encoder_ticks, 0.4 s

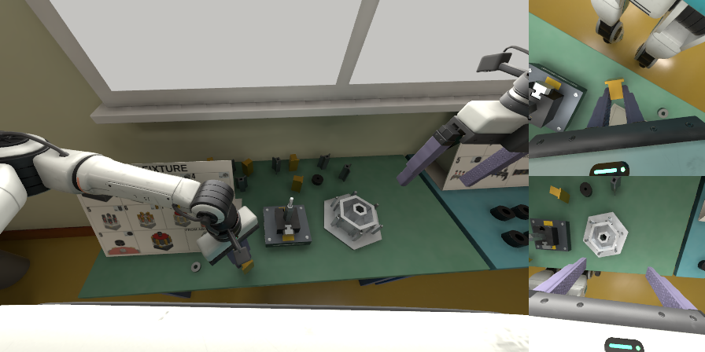R joints 97 76 -79 115 -81 105 -140, 379 -365 297, 0 0 -100, 0 -100 0, 128. L joints 78 31 -106 125 -105 71 137, 266 65 73, -13 -11 -99, -67 75 1, 24. Torso joints 397. Base. Head 1 52. Camera 146 1 599, 62 1 -79, 2 -100 0
3147,2909,1147,3353,1122,3239,455,128,2934,2401,838,3465,856,2854,3610,24,397,0,0,2048,2058,2639

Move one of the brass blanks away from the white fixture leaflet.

3146,2910,1147,3354,1123,3238,455,128,2905,2381,830,3437,824,2840,3632,1,397,0,0,2048,2058,2639
